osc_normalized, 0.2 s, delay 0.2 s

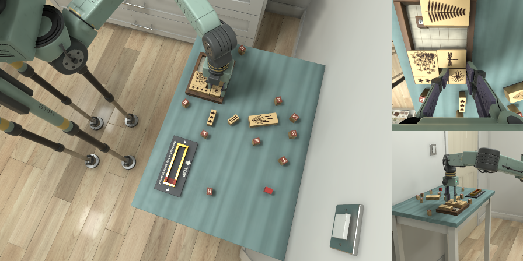R 689 -51 44, 0 0 -100, 94 -33 0, 36. Base. Camera 656 -459 832, -5 30 -95, 100 -1 -6

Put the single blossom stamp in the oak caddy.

[0.000, 0.000, 0.000, 0.000, 0.000, 0.000, 0.15, 0.000, 0.000, 0.000]
